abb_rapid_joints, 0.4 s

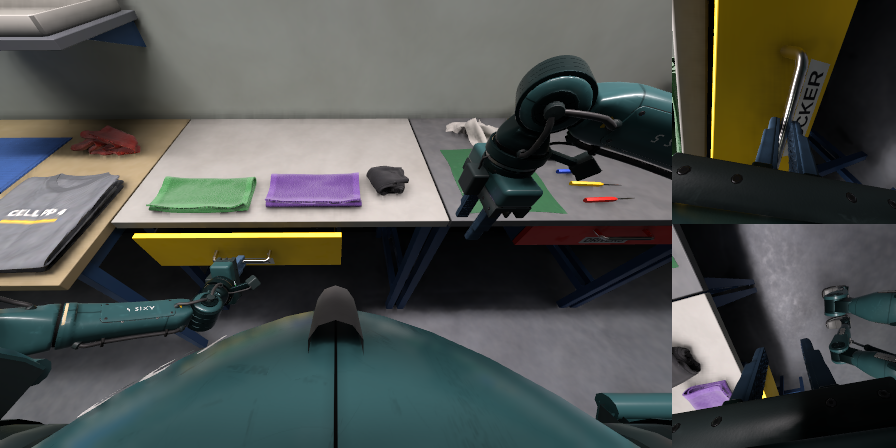R joints 88 60 -80 123 -86 98 -26, 377 -230 994, 1 0 -100, -100 1 -1, 40. L joints 41 54 -100 98 -35 -52 30, 471 277 703, 87 1 -50, -50 -1 -87, 12. Torso joints 387. Base. Head 0 50. Camera 107 0 1310, 64 0 -77, 0 -100 0
T_ROB_R: MoveAbsJ [88.4,59.6,-79.9,122.9,-86.5,97.6,-26.1], vmax, fine, tool0;
T_ROB_R: g_MoveTo 39.9;
T_ROB_L: MoveAbsJ [41.3,53.8,-99.7,97.7,-34.6,-52.3,29.8], vmax, fine, tool0;
T_ROB_L: g_MoveTo 11.7;
Set_torso [387.0];
Set_base [0.0,0.0,0.0];
Set_head [0.0,50.0];

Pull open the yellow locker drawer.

T_ROB_R: MoveAbsJ [88.4,59.7,-79.9,123.0,-86.5,97.6,-26.0], vmax, fine, tool0;
T_ROB_L: MoveAbsJ [36.8,57.1,-100.3,103.9,-39.2,-57.2,31.0], vmax, fine, tool0;
T_ROB_L: g_MoveTo 0.1;
Set_base [0.3,0.1,0.0];
